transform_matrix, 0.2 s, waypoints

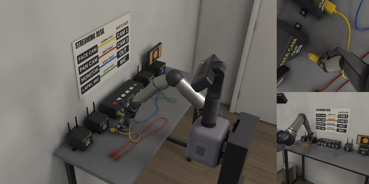R 561 15 36, 34 83 -45, -3 -47 -88, 0, tips 18 41 101, 17 55 105, 4 34 54, -8 32 49. Base. Camera -186 1049 1164, 42 -72 -56, -86 -51 0
matrix: 0.942 -0.034 0.335 0.561 -0.311 -0.467 0.827 0.015 0.128 -0.883 -0.451 0.036; gripper: 0.000; thumb: 0.018 0.041 0.101; index: 0.017 0.055 0.105; middle: 0.004 0.034 0.054; ring: -0.008 0.032 0.049
base: 0.000 0.000 0.000

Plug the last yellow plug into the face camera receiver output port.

matrix: 0.927 -0.056 0.370 0.577 -0.355 -0.448 0.821 0.018 0.120 -0.893 -0.435 0.036; thumb: 0.019 0.047 0.098; index: 0.017 0.046 0.103; middle: 0.004 0.033 0.054
